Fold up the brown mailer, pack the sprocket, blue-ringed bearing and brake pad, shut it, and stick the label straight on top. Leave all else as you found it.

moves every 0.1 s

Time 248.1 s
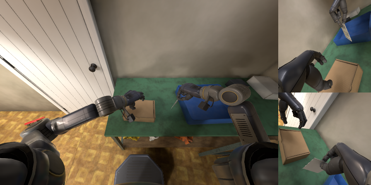C550 R557612329488598517443479579000t516541624i518551626m506545563r490543556l478542551e611609243 L497622324520595523438531428057t514489624i524417625m506417625r490460566l478461559e397605274 E500550

hold
hold
R490502500501496501500 L490501499499500501500
R481506503502490502500 L481503499498499502500
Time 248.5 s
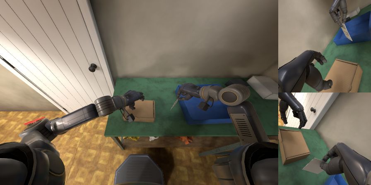C550 R555612329487598517441478578000t516541624i518551626m506545563r490543556l478542551e611609244 L495622324519595523438530427057t514489624i524417625m506417625r490460566l478461559e396605274 E500550

R468511506503483503500 L467505499496498503500
R455515508504477505500 L454507500494497504500
R448518509505476509500e484514521 L446508500493497505500e468474467
R446520510506477514500e478518518 L443510500493497506500e471471466
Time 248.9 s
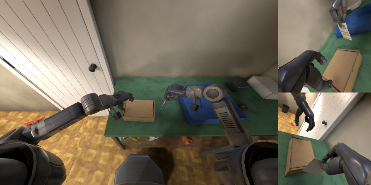C550 R537619332473595516422469555000t516541624i518551626m506545563r490543556l478542551e605614252 L477626324513598516440520423057t514489624i524417625m506417625r490460566l478461559e385597262 E500550

R446521510506480519500e471524514 L443510500493497506500e476472466
R448521510505483523500e465526512 L444509499493497505500
R450521510504485524500e464523513 L446509499493497505500
R454520509503487523500e467517516 L450508500493497505500
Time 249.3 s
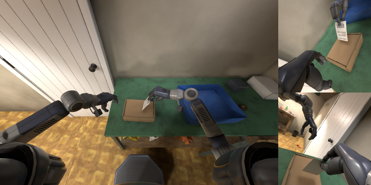C550 R512628336441580510425441530000t516541624i518551626m506545563r490543556l478542551e592624258 L452630323505600506442507419057t514489624i524417625m506417625r490460566l478461559e376586246 E500550

R465515507503491517500 L463506500495498504500
R478510505502494511500 L477503500497499503500
R491504502501497506500 L489501499
hold
